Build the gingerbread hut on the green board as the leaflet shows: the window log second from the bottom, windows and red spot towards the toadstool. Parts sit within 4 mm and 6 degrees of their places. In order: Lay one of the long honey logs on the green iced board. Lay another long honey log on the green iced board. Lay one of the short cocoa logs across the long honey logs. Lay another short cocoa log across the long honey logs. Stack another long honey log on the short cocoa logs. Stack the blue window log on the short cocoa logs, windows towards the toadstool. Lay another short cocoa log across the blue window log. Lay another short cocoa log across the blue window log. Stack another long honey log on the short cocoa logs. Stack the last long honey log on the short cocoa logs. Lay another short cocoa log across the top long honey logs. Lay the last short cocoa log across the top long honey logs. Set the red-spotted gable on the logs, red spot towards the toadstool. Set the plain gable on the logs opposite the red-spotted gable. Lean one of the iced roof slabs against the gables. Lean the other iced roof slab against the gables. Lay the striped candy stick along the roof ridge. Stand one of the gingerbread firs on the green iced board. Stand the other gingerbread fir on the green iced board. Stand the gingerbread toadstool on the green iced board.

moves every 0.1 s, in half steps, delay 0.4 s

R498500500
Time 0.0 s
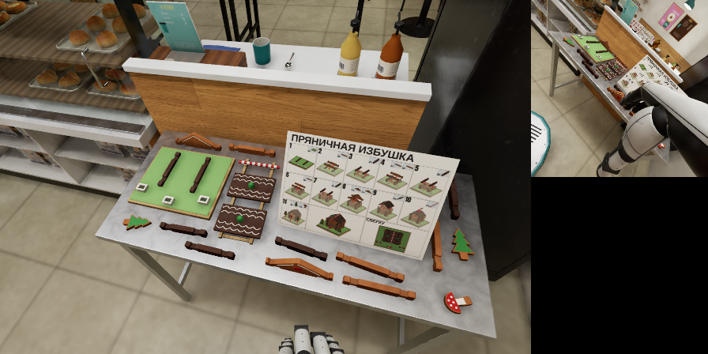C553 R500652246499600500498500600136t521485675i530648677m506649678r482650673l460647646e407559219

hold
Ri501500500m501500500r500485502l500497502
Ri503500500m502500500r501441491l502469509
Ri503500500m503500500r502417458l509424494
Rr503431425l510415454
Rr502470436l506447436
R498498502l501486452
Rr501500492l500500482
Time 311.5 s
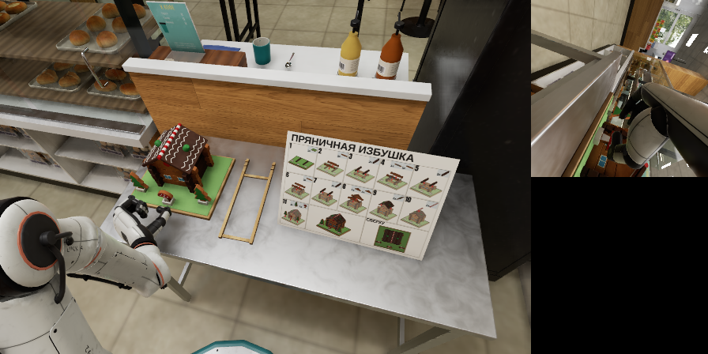C553 R393693370516535592402497519022t524536655i524597657m509562605r486557594l470555585e422569279

R442458493484478506500t500499501
R448460495486480506500t500499501
R464472496490486504500
R478482498494490502500
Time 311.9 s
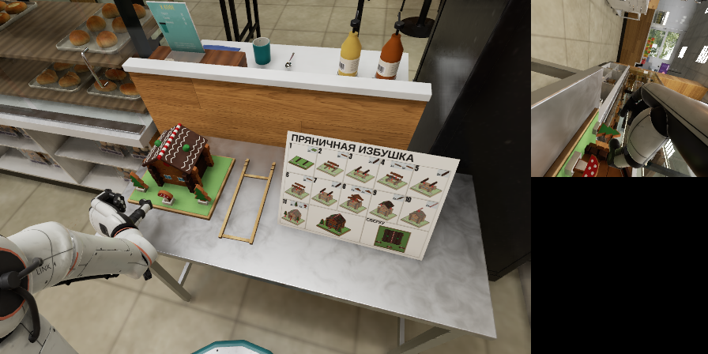C553 R379685369501545589400495504036t521527665i521607667m509562605r486557594l470555585e424563265

R490492498
hold
hold
R502498500500500502500
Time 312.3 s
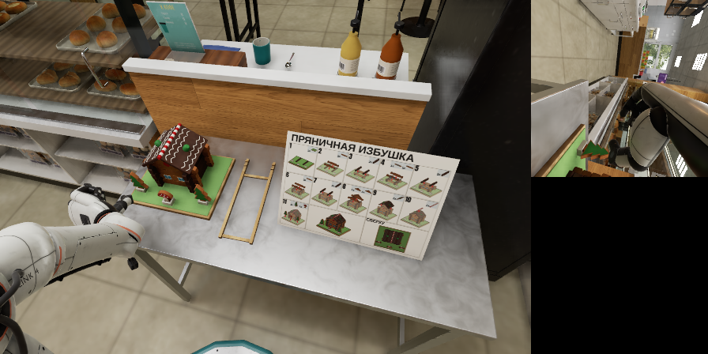C553 R368678367490553584401493493038t521526666i521607667m509562605r486557594l470555585e425561258

hold
hold
hold
hold
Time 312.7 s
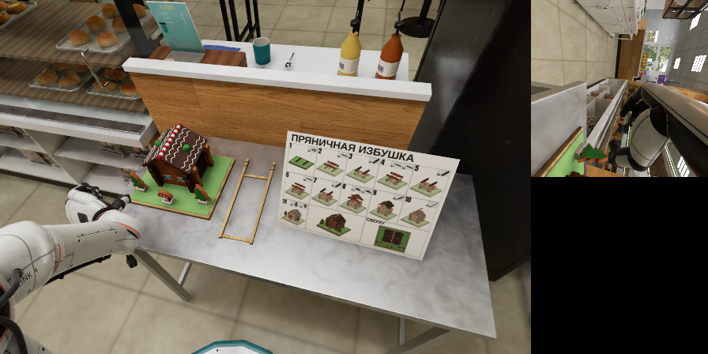C553 R367678367489553584401493491038t521525666i521607667m509562605r486557594l470555585e425561258

hold
hold
hold
hold
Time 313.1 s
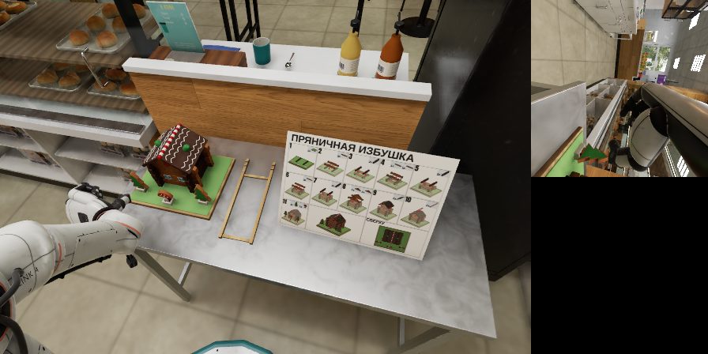C553 R367678367488553584401492491038t521525666i521607667m509562605r486557594l470555585e425561258

hold
hold
hold
hold
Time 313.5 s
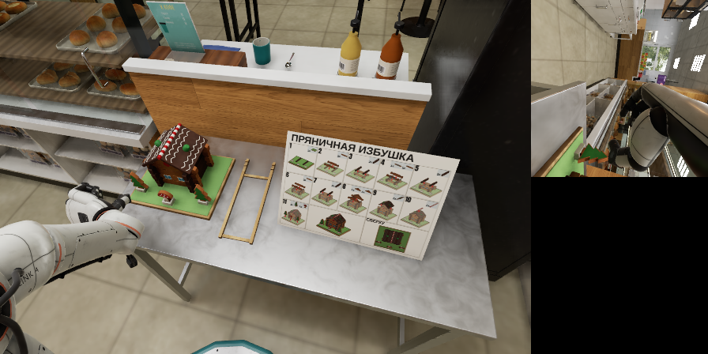C553 R367678367488553584401492491038t521525666i521607667m509562605r486557594l470555585e425561258

done
